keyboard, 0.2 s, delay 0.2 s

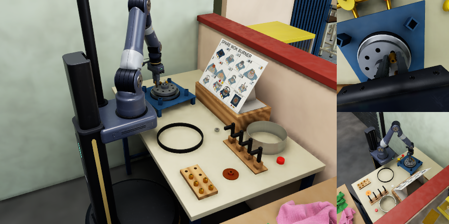R -93 828 1688, 0 100 0, -62 0 78, 19. Base. Camera 965, -1 53 85, 100 2 0

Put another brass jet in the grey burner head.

> f6 s1 x19
